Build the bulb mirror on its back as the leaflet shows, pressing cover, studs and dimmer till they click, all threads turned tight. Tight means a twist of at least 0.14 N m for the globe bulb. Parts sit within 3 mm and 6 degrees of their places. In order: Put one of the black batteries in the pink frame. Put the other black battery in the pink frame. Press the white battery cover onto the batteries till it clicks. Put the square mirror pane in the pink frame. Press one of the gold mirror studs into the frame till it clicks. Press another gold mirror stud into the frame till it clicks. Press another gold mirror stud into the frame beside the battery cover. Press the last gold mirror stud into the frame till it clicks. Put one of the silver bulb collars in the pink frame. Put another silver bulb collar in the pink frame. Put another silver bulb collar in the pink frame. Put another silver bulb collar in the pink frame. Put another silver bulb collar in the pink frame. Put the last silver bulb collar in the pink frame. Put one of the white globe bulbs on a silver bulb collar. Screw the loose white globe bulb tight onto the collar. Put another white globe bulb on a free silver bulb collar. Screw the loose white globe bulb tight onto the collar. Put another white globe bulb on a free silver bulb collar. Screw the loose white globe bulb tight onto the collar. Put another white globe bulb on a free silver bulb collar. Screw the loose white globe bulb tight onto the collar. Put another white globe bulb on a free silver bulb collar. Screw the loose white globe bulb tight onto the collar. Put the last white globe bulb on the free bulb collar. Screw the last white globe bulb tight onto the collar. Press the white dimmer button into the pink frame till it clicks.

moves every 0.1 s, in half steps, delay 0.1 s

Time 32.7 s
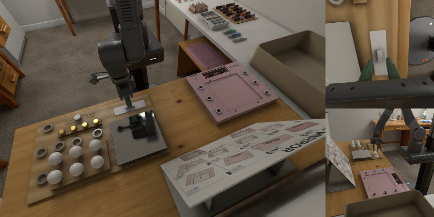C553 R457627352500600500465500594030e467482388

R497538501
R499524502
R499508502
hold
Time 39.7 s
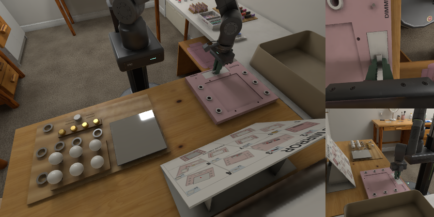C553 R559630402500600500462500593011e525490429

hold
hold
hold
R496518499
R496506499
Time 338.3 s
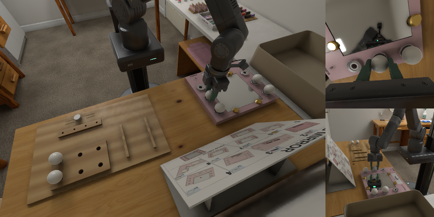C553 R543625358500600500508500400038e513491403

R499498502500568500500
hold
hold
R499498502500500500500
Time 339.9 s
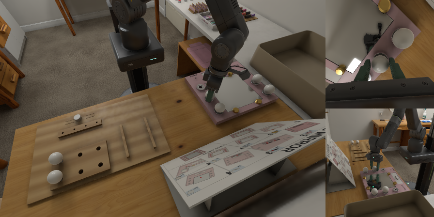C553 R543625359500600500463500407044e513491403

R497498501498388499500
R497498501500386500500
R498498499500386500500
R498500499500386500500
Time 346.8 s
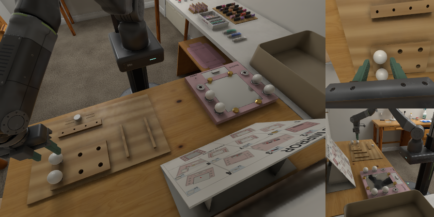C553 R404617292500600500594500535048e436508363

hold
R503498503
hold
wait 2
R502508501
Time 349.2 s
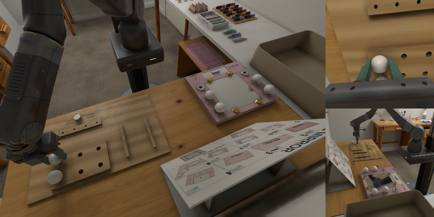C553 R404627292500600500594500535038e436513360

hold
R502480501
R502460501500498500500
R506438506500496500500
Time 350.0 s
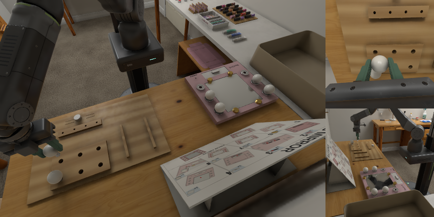C553 R410613295501600500589500546038e440502367

R609488565502436501500
R609492565502436501500
R607496563500434500500
R607496563500434500500
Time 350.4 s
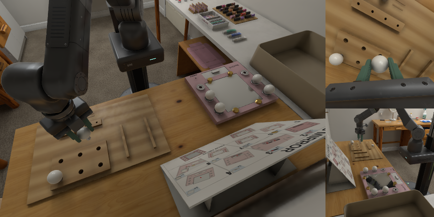C553 R434611309500600500557500582038e453491376

R607496565501434498500
R607498565501434498500
R607498563500434500500
R609498563500434500500
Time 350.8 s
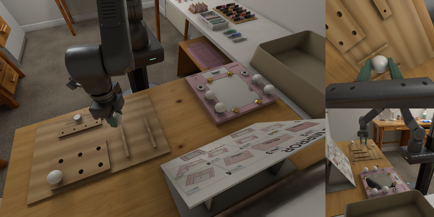C553 R457611322500600500509500600038e465484385

R609498565501434498500
R607498563501434498500
R606500562501434498500
R607500563501434498500
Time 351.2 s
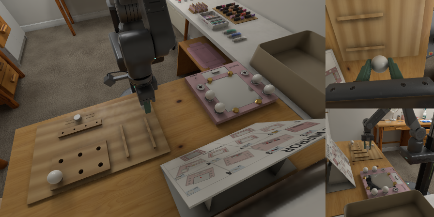C553 R482610336500600500459500591038e477480394

R607498563500434500500
R607498563500434500500
R607498565501434498500
R606498562501434498500
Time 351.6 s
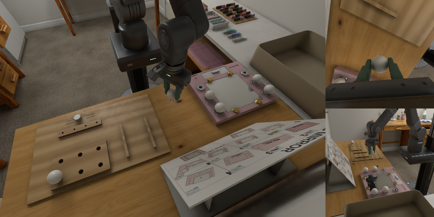C553 R506611349499600500419500559038e488478403

R606498562501434498500
R607498563501434498500
R607498563500434500500
R607500563502434501500
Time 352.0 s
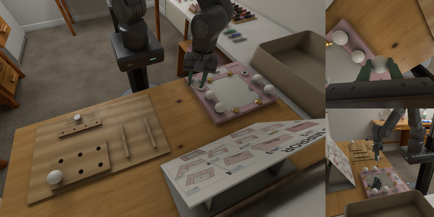C553 R530610363500600500401500512038e499479412

R606500560503436499500
R606498560501436498500
R607498563501434498500
R606498562501434498500
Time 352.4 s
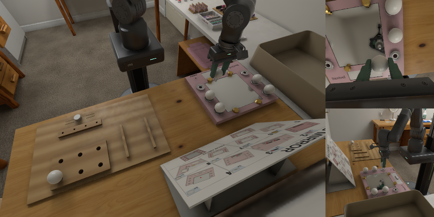C553 R554611376499600500408499462038e510482419

R604498559501434498500
R604500559501436498500
R599504557501442498500
R582514550500458500500
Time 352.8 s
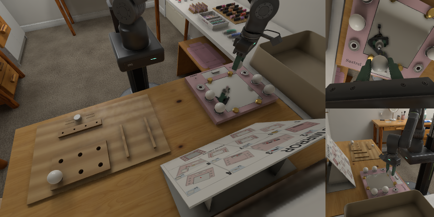C553 R578611390499600500438500422038e521488426

R563524539500476500500
R542526525501490498500
R524518515
R509508505
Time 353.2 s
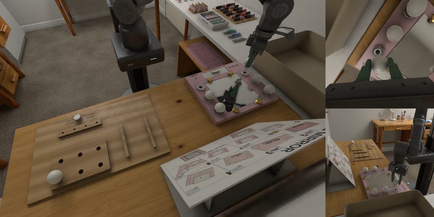C553 R593615399499600500457499410038e531495431

R501502503
hold
hold
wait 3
R494498498
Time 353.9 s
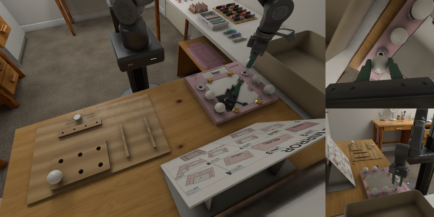C553 R594617399500600500457500410038e532497431

hold
hold
hold
R496510499
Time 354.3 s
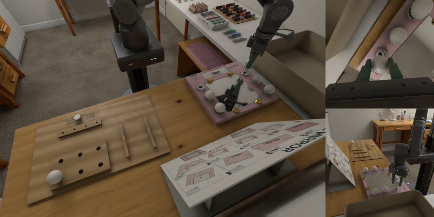C553 R594617399500600500457500410038e532497431

R496522499
R498524499
R498518499
R497514501
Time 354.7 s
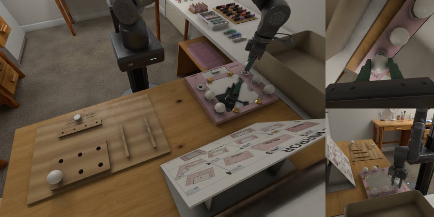C553 R594621399500600500457500410038e534499430

R497512501500508500500
R497506501500546500500
R498500499500586500500
R497500501500606500500
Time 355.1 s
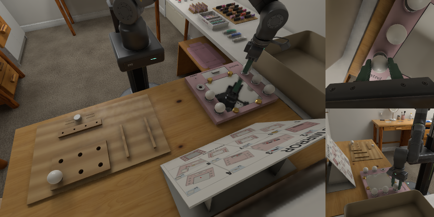C553 R594624399500600500436500423038e535500430

R497500501500610500500
R497500501500610500500
R497500501500610500500
R497500501500608500500
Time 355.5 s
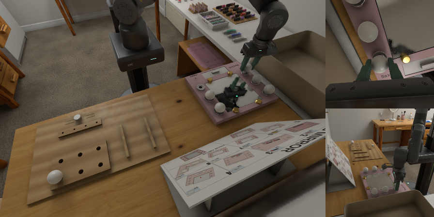C553 R594624399500600500400500496038e535500430

R497500501500608500500
R497500501500610500500
R497500501500610500500
R497500501500610500500
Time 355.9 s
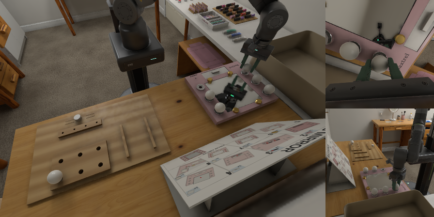C553 R594624399500600500430500571038e535500430

R497500501500610500500
R497500501500610500500
R497500501500608500500
R497500501500608500500
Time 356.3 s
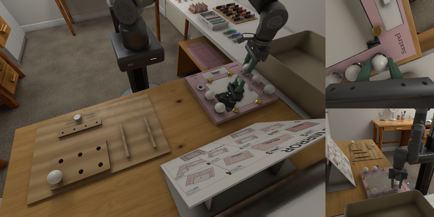C553 R594624399500600500506500600038e535500430

R497500501500610500500
R497500501500610500500
R497500501500610500500
R497500501500610500500
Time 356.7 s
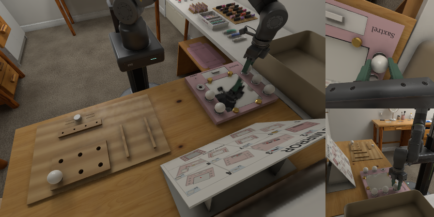C553 R594624399500600500578500563038e535500430

R497500501500610500500
R497500501500608500500
R497500501500608500500
R497500501500610500500
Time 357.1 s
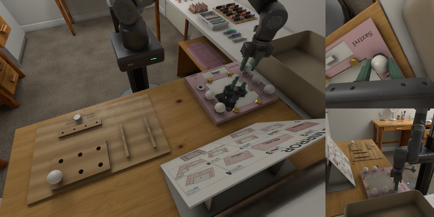C553 R594624399500600500599500485038e535500430

R497500501500610500500
R497500501500610500500
R497500501500610500500
R497500501500610500500
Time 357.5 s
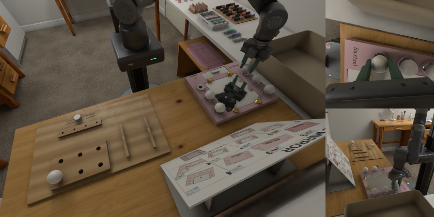C553 R594624399500600500554500416038e535500430

R497500501500602500500
R497500501500562500500
R497500501500522500500
hold
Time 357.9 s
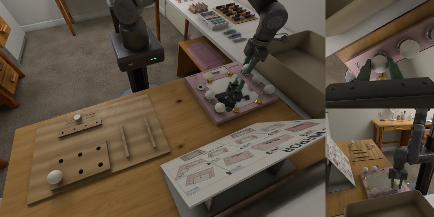C553 R594624399500600500498500400038e535500430

hold
R497500501500498500510
R497500501500498500506
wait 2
R498498499500492500500
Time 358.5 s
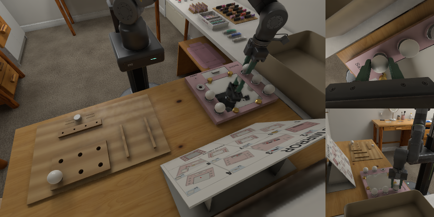C553 R593624399500600500498500400048e535500430

R498496499500450500500
R500498500500404500500
R499498502501386498500
R497498501500384500500
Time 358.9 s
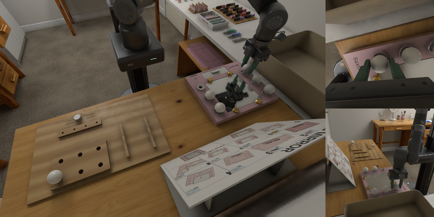C553 R594624399499600500535500406044e535500430

R498498499500382500500
R497498501500382500500
R497498501500382500500
R497498501500382500500
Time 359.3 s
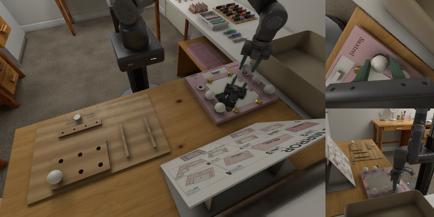C553 R594624399500600500595500468044e535500430

R498498499500382500500
R498498499500382500500
R497498501500382500500
R497498501500382500500
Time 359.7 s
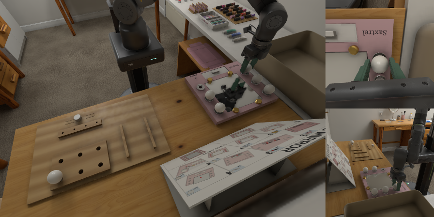C553 R594624399500600500584500555044e535500430

R497498501500382500500
R497498501500384500500
R497498501500384500500
R498498499500382500500
